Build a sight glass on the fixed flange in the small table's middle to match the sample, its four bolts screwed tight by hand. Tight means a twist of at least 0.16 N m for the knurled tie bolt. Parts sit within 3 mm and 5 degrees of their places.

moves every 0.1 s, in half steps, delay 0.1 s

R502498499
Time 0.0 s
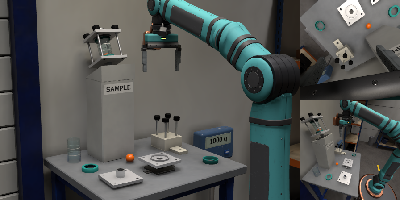C511 R509547630500600500403500474110

E496510
E487533
E477560
E472575
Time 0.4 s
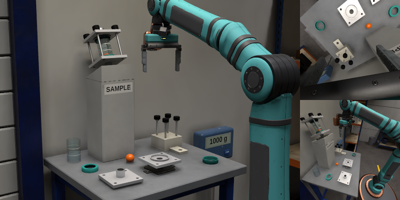C511 R509547630500600500403500474110

E475569
hold
hold
hold
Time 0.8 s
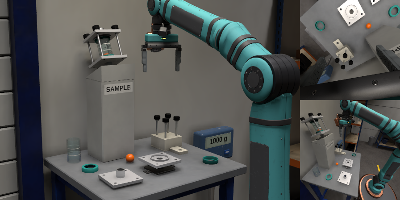C511 R509547630500600500403500474110

hold
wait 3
R511494499500500500460
R525494498500500500460
R549510501500500500460
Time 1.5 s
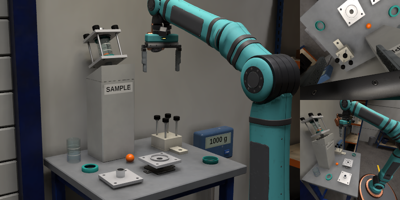C511 R509547630500600500403500474102

R570532502502500501460
R580552503502500501460
R576560502502500501478
R558554501
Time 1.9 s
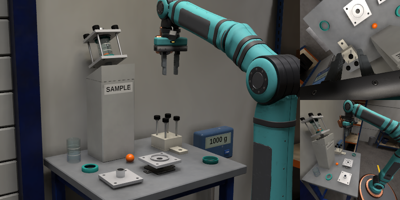C511 R519551631500600500403500474024

R537542500
R519526499
hold
hold
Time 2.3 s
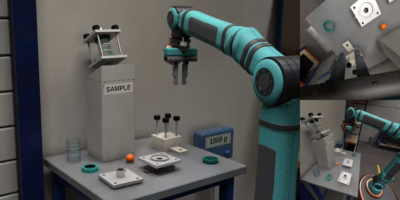C511 R526560631500600500403500474020

hold
R501498498
hold
hold
hold
R501496496
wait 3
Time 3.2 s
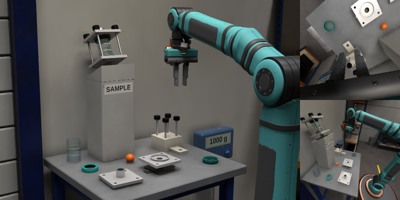C511 R526560631500600500403500474020

E501500
E514497
E539492
E571486
E602479
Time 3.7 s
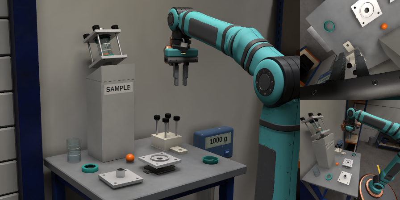C511 R526560631500600500403500474020

E628474
E646470
E654468
E651469
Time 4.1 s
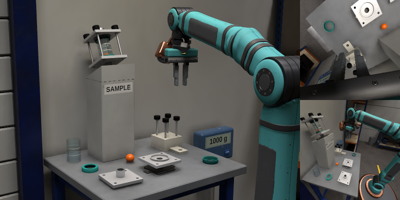C511 R526560631500600500403500474020

E639472
E617476
E587482
E553489
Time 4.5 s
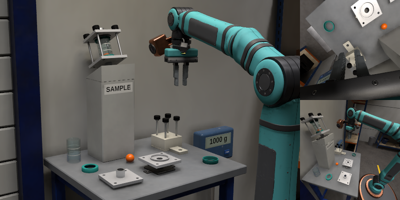C511 R526560631500600500403500474020

hold
hold
hold
hold
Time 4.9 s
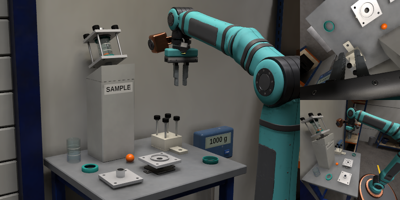C511 R526560631500600500403500474020

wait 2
E499500
E487503
E464507
E432514
E401520
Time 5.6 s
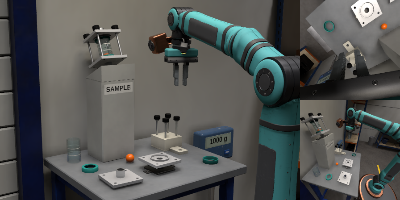C511 R526560631500600500403500474020

E374526
E356530
E347532
E348531
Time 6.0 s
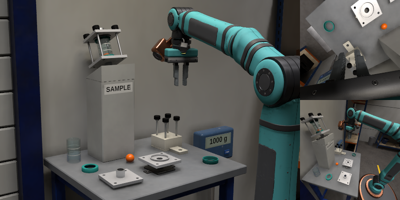C511 R526560631500600500403500474020

E359529
E380524
E409518
E444511
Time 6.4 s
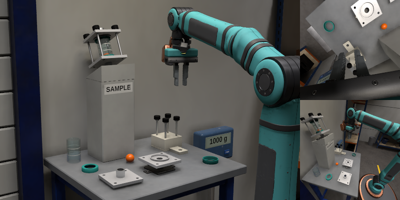C511 R526560631500600500403500474020

hold
hold
hold
hold
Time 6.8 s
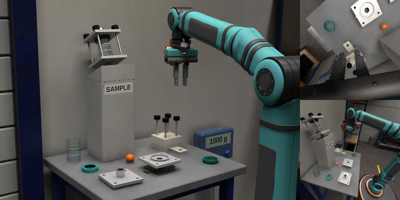C511 R526560631500600500403500474020

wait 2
R513494497
R526496497
R547526494
R565564490
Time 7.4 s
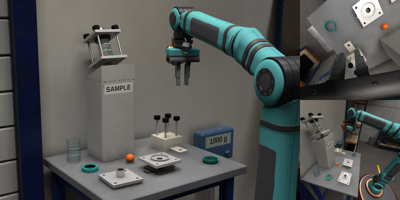C511 R529560631500600500403500474020

R579604490
R586628490
R588640488
R586646490
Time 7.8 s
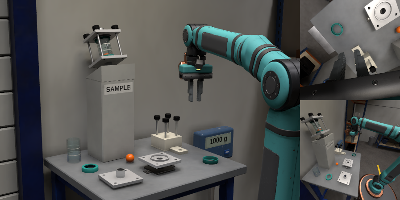C511 R541577630500600500403500474020

R584648489
R579650490
R569642491
R556628492
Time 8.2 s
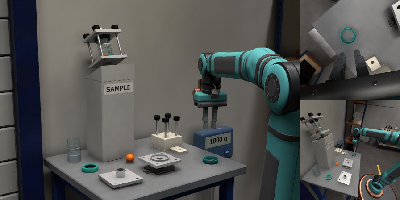C511 R555602628499600500403499474020

R539600494
R526572497
R513540497
R505518497
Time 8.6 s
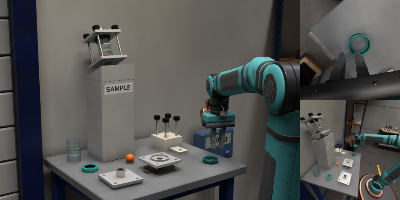C511 R561619628500600500403500474020

hold
hold
hold
R501514498
R499530498
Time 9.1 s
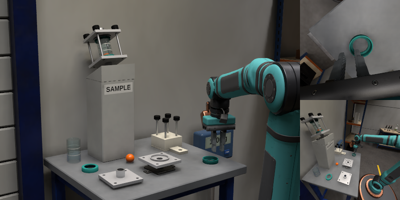C511 R562620628500600500403500474020

R499542498
R498540499
R501528498
hold
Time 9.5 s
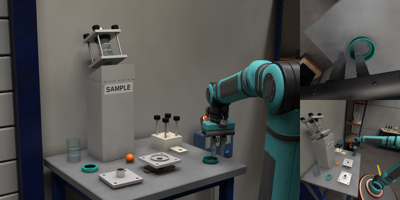C511 R562626628500600500403500474020

hold
hold
R501498498500500500480
hold
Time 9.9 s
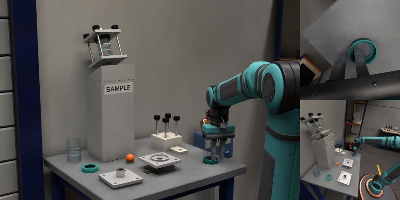C511 R562628628500600500403500474020

hold
hold
hold
hold
R499482498
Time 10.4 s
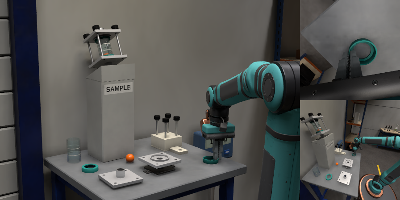C511 R562628628500600500403500474004

R497464497
R486436492500504500500
R467418483500510500500
R434414466500518500500
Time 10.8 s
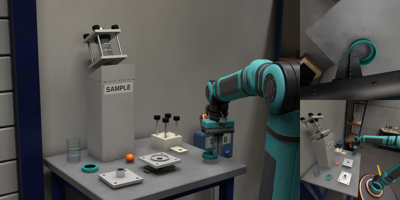C511 R560622627500600500403500475004

R403422451500524500500
R380440439500528502500
R368458434500530502500
R362478431498530502500
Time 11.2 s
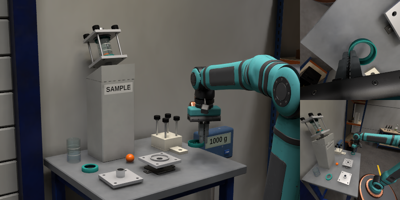C511 R545610620501600501401501488004

R362492431498530502500
R375508436498528502500
R394520444500524502500
R425530461500518502500
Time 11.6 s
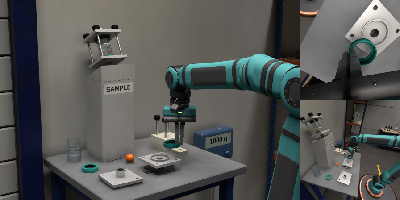C511 R523609609501600500400501505004

R454532475500514502500
R479524488
hold
hold
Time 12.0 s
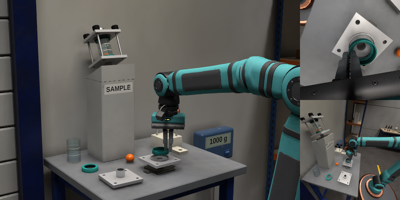C511 R515614605500600500401500513004

R500500498
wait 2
R500506498
R498514498502500502500
R498520498
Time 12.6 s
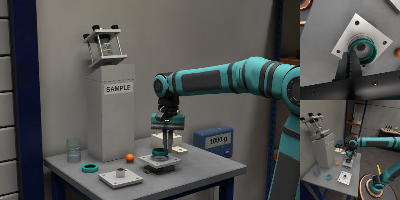C511 R515614605500600500401500513004

R500518498
R500516498
R500510498
R500506498
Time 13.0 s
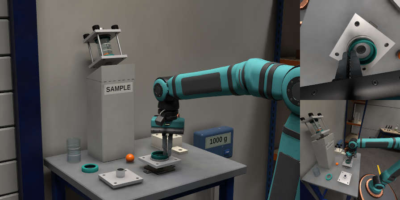C511 R514618605500600501401499513004

hold
hold
R500500498500500500510
R500500498500500500508
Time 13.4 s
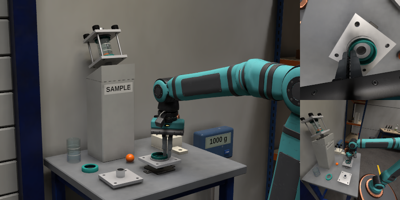C511 R514618605500600501401499513004

hold
R502498498
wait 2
R502480498
R496464503502502502500
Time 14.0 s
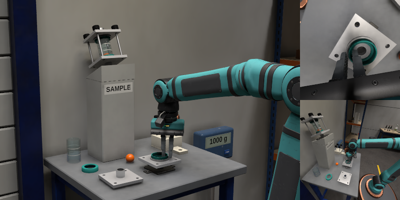C511 R514619605500600501401499513012

R470452516505512509500
R436454535509524519500
R401470555510536527500
R379488568510544533540
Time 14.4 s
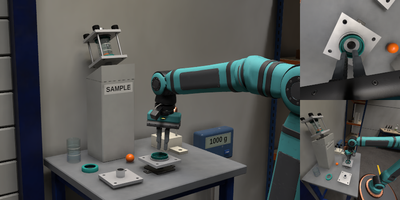C511 R508612608494600505402493521012

R377508569509544535500
R391524560508540533500
R420530542506528526500
R450530525504518518500
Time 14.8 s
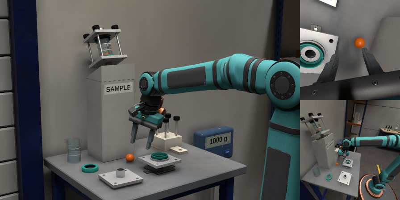C511 R488613619478597513413475542052

R475522513503510510500
hold
R498502501
hold
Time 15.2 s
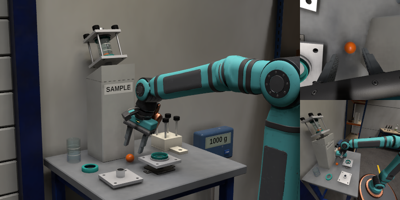C511 R484617622474595515417470547052

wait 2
R498510501
R495524503
R491538505
R490546506
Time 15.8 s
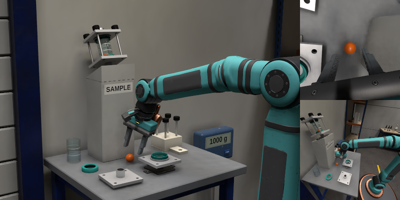C511 R483619622474595516417469547052

R490542506
R491532505
R497518502
hold
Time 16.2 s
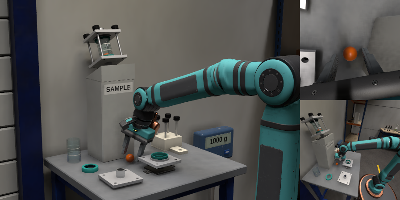C511 R481626623474595515417469547052

hold
hold
R502498499500500500460
R502498499500500500460
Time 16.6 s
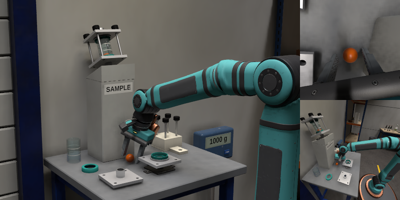C511 R481627624474595516417469547052

R502498499500500500460
R501498497500500500469
hold
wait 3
R505482497
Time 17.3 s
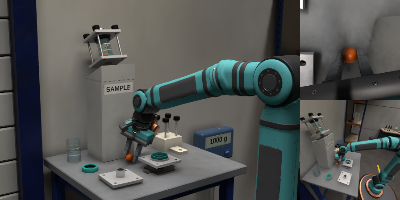C511 R481627623474595515417469547030

R512462493500498500500
R530436480500492496500
R550420467498484488500
R578416447494472476500
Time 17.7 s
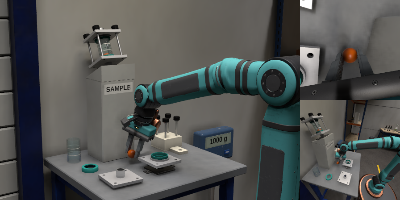C511 R484621622475596515416471545030

R603424433490462467500
R609448427488456464500
R604472431486456465500
R578498448489464472500
